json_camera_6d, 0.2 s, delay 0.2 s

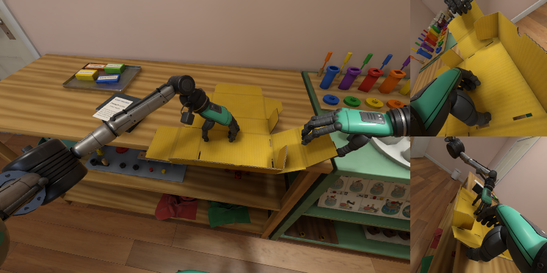R 289 26 470, -34 54 77, -88 -48 -6, 64, tips 15 6 124, 21 86 126, 4 86 125, -12 87 121, -27 88 109. L 46 6 616, 2 67 74, -100 3 0, 64, tips 15 -5 124, 20 -85 125, 4 -84 125, -12 -87 122, -28 -89 109. Base. Head 10 43. Camera 1336, -2 -67 -74
{"right": {"position": [0.289, 0.026, 0.470], "rotation": [-0.337, 0.697, -0.632, -0.877, -0.477, -0.058], "gripper": 0.064, "thumb": [0.015, 0.006, 0.124], "index": [0.021, 0.086, 0.126], "middle": [0.004, 0.086, 0.125], "ring": [-0.012, 0.087, 0.121], "little": [-0.027, 0.088, 0.109]}, "left": {"position": [0.046, 0.006, 0.616], "rotation": [0.021, 0.740, -0.673, -1.000, 0.030, 0.002], "gripper": 0.064, "thumb": [0.015, -0.005, 0.124], "index": [0.020, -0.085, 0.125], "middle": [0.004, -0.084, 0.125], "ring": [-0.012, -0.087, 0.122], "little": [-0.028, -0.089, 0.109]}, "base": [0.000, 0.000, 0.000], "head": [0.176, 0.750]}

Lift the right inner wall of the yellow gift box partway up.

{"right": {"position": [0.205, -0.015, 0.460], "rotation": [-0.266, 0.710, -0.651, -0.952, -0.301, 0.061], "gripper": 0.062, "thumb": [0.015, 0.009, 0.124], "index": [0.021, 0.086, 0.126], "middle": [0.004, 0.086, 0.125], "ring": [-0.012, 0.086, 0.121], "little": [-0.027, 0.089, 0.109]}, "left": {"position": [0.043, 0.018, 0.628], "rotation": [0.022, 0.732, -0.680, -1.000, 0.023, -0.007], "gripper": 0.062, "thumb": [0.015, -0.008, 0.124], "index": [0.021, -0.084, 0.125], "middle": [0.004, -0.085, 0.125], "ring": [-0.012, -0.087, 0.122], "little": [-0.028, -0.088, 0.109]}, "base": [0.000, 0.000, 0.000], "head": [0.176, 0.748]}
